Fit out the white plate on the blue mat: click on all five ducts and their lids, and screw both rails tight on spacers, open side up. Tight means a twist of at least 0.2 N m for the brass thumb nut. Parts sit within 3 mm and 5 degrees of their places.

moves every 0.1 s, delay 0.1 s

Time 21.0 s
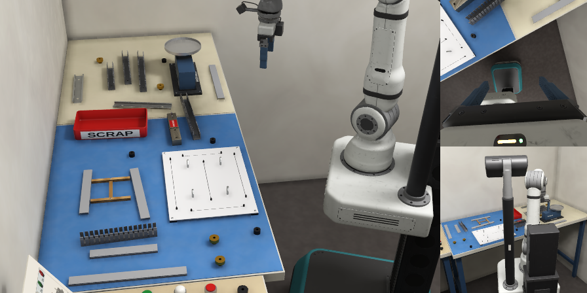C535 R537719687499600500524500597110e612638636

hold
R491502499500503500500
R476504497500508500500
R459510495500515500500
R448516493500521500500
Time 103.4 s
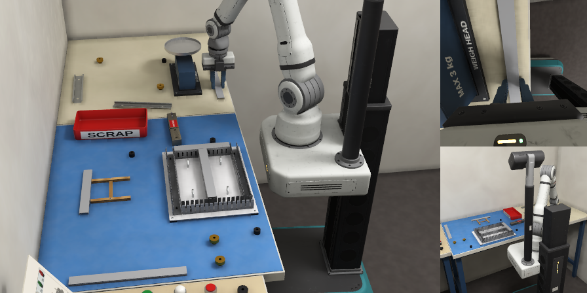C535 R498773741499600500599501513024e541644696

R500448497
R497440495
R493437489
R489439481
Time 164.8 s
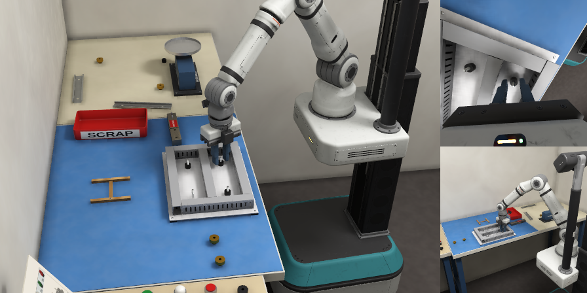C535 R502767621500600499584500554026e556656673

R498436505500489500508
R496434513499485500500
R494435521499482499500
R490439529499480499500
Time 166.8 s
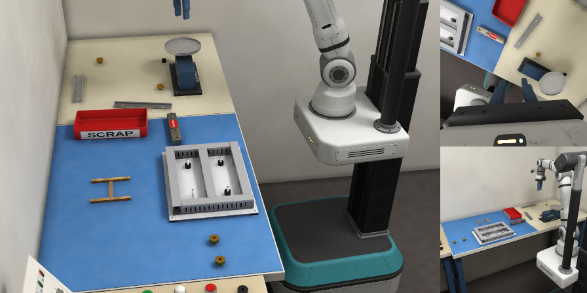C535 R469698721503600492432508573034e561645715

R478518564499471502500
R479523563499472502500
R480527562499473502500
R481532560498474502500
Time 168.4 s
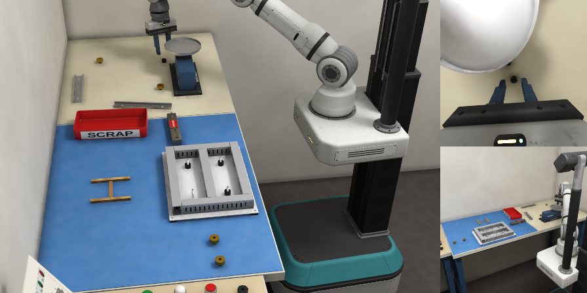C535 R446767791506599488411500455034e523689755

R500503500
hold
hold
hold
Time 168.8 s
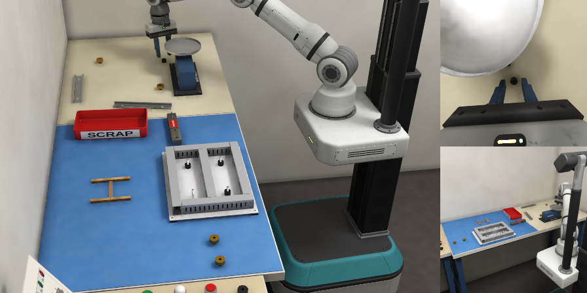C535 R446768791505599488411500455034e522689755

hold
R500503500
R500507501
R500511501
R500511501499500500489
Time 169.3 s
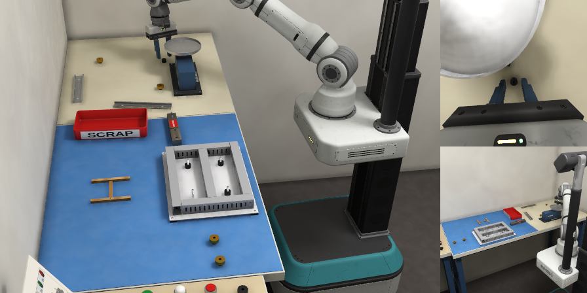C535 R446771791506599488410500455034e522690755

R500509501
R500507501
R500504500
hold
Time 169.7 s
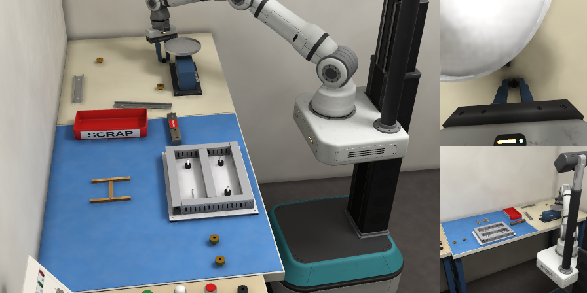C535 R446774791506599487410499455023e521692756

hold
R500500500500500500477
hold
hold
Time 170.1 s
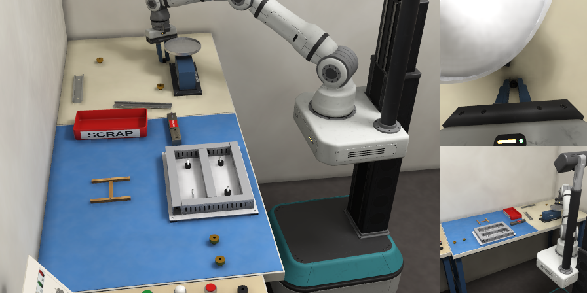C535 R446774791506599487410499455017e521692756

hold
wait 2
R500481500
R500461499
R501444497501501500500
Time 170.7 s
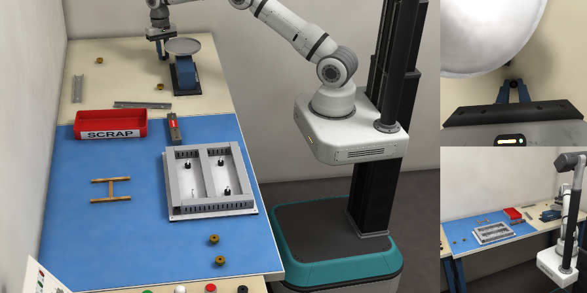C535 R446769791506599487410499455017e522691755

R501438492500502500500
R503436482500503500500
R505439472500503500500
R507446460500503500500
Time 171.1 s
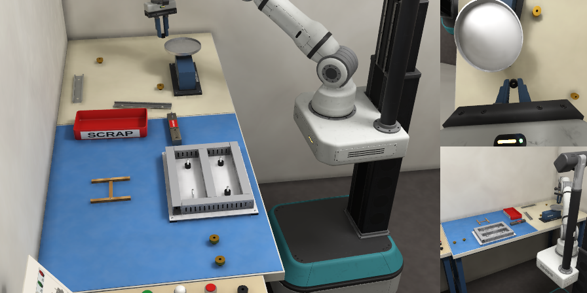C535 R447743786505599488409499458017e526682751

R508455451500504500500
R509464444500504500500
R510471439499504500500
R511479436499504499500
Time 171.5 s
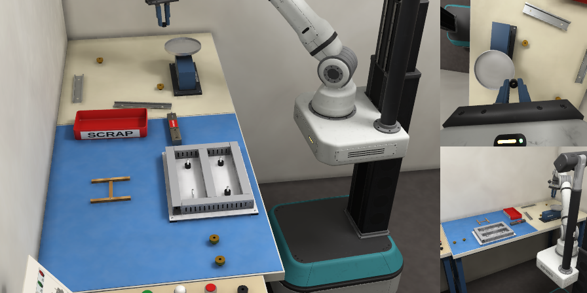C535 R451725764504599488407499463017e534667739

R511484435500504499500
R511489434500504500500
R511493433499504500500
R511496433499505500500
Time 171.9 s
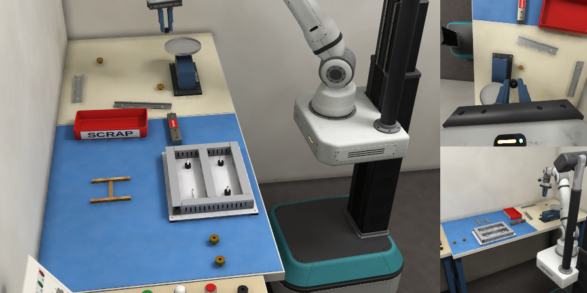C535 R456719736503599487405499469017e543656726

R511499433500505500500
R512502433500504500500
R512504433500504500500
R511506433499505499500
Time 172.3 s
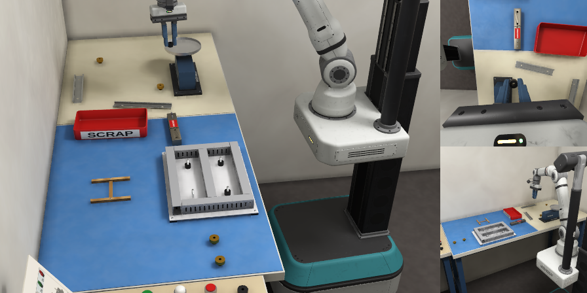C535 R461719707503599487403499476017e551650714

R511507433499505499500
R511509434499505500500
R511510434500505500500
R511512434500504500500
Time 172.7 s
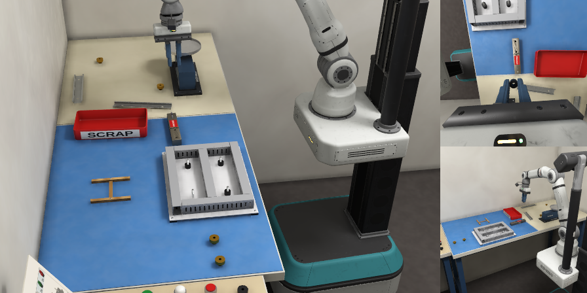C535 R467723675502599487401500484017e554649702

R510514434499504500500
R511515435499505500500
R511516435499505500500
R511518435500504500500
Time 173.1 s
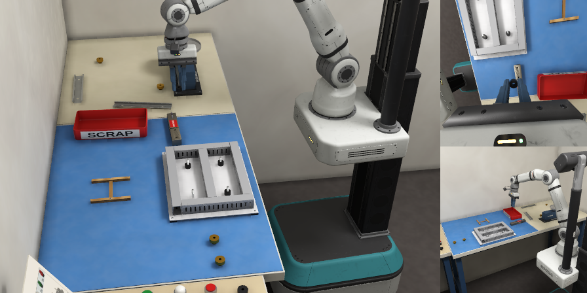C535 R472730646502599486400500491017e553651692

R511519436500504500500
R510520436499504500500
R510522436499504500500
R510524437499504500500
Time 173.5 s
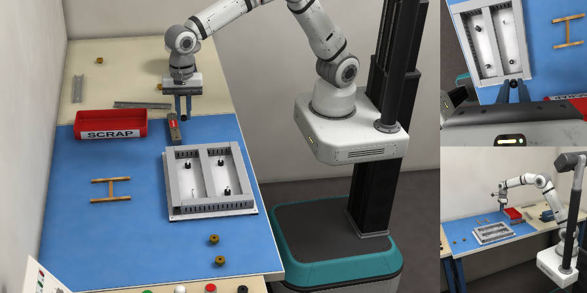C535 R476737622501599486400501496017e551655682

R511525438499503500500
R510528439499503500500
R509531442499503500500
R508534451499503501500
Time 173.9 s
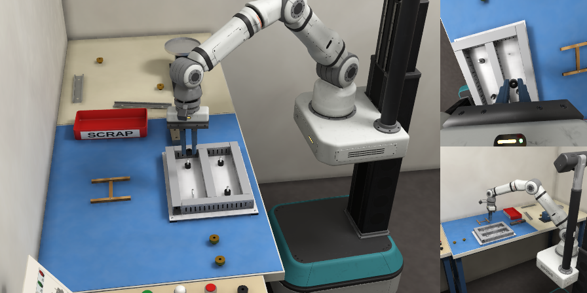C535 R481749595501599486400501501017e547665666

R506534463
R503527480
R500518493
R500509500
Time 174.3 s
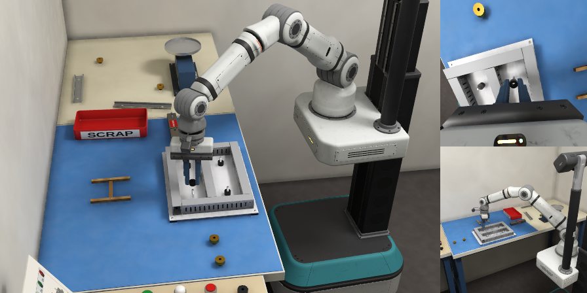C535 R483761582500599485400500504017e544676655

R500504501
hold
R500500501
hold
R500500500
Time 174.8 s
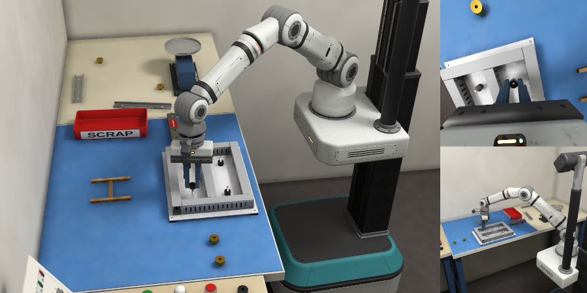C535 R483763582500599485400500503017e544676655

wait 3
R500501500
R500503500
R500504500
R500504500
